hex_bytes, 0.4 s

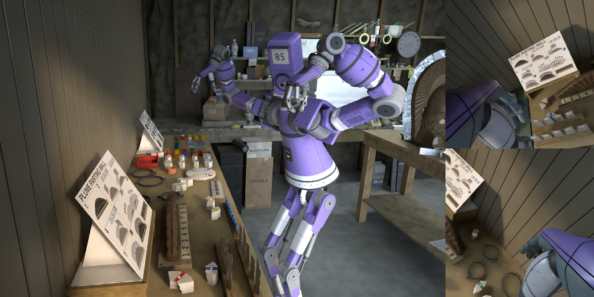R -93 191 1727, 0 100 -1, -90 -1 -43, 96, tips 15 -12 123, 21 106 124, 4 106 125, -13 107 122. L 239 169 1043, 0 100 0, 90 0 43, 21, tips 15 -28 124, 24 -65 125, 6 -64 125, -10 -40 66. Base. Camera 737, 0 28 96, 100 -1 0

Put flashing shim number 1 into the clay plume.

80080080080080080000080080080080080080080080080080080080069069A94989286384FC8F8008008008008008008008008008008008008047FE800
